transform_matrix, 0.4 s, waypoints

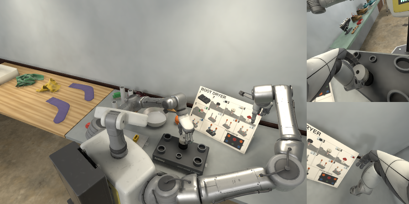R 721 -292 311, 0 0 -100, 100 -8 0, 69, tips 12 8 134, 26 93 135, 7 94 135, -11 43 71. L 478 -22 132, 0 0 -100, 31 95 0, 46, tips 14 -20 134, 26 -82 135, 7 -83 135, -11 -47 60. Base. Camera -201 -452 993, 57 56 -60, 70 -71 -1
right matrix: 0.082 0.997 0.003 0.721 0.997 -0.082 -0.001 -0.292 -0.001 0.003 -1.000 0.311; gripper: 0.069; thumb: 0.012 0.008 0.134; index: 0.026 0.093 0.135; middle: 0.007 0.094 0.135; ring: -0.011 0.043 0.071
left matrix: -0.951 0.310 0.002 0.478 0.310 0.951 0.001 -0.022 -0.002 0.001 -1.000 0.132; gripper: 0.046; thumb: 0.014 -0.020 0.134; index: 0.026 -0.082 0.135; middle: 0.007 -0.083 0.135; ring: -0.011 -0.047 0.060
base: 0.000 0.000 0.000

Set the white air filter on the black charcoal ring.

right matrix: 0.082 0.997 0.003 0.721 0.997 -0.082 -0.003 -0.292 -0.003 0.003 -1.000 0.311; index: 0.026 0.094 0.135; middle: 0.007 0.093 0.135; ring: -0.011 0.044 0.070
left matrix: -0.953 0.303 0.002 0.479 0.303 0.953 0.003 -0.023 -0.001 0.004 -1.000 0.108; gripper: 0.032; thumb: 0.013 -0.040 0.130; index: 0.025 -0.073 0.134; middle: 0.007 -0.072 0.133
